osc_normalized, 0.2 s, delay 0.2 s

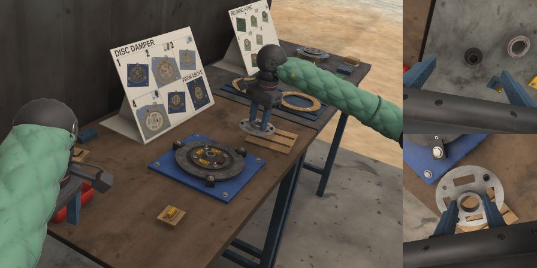R 553 -707 93, 0 1 -100, 81 -59 0, 42. L 753 71 176, 0 0 -100, 0 100 0, 110. Camera 406 534 707, 22 -85 -48, -94 -32 12

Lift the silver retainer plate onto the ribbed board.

[-0.112, -0.196, -0.107, 0.014, -0.007, -0.145, 0.43, 0.000, -0.001, 0.000, 0.000, 0.000, 0.000, -1.00]
